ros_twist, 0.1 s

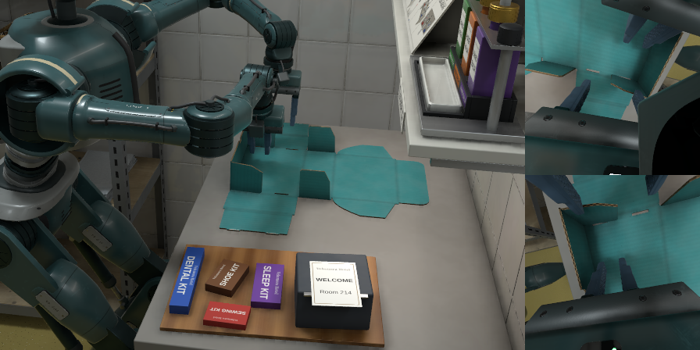R 403 146 843, 0 34 -94, 100 0 0, 24. L 427 235 881, -3 -1 -100, -100 -1 3, 76. Base. Camera 586 -1295 1555, -11 87 -48, 99 13 2

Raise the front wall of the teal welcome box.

right_twist: {linear: {x: -0.099, y: 0.000, z: 0.138}, angular: {x: 0.00, y: 0.00, z: 0.00}}
right_gripper: {position: 0.024}
left_twist: {linear: {x: 0.000, y: 0.000, z: 0.000}, angular: {x: 0.00, y: 0.00, z: 0.00}}
left_gripper: {position: 0.076}
cmd_vel: {linear: {x: 0.000, y: 0.000}, angular: {z: 0.00}}
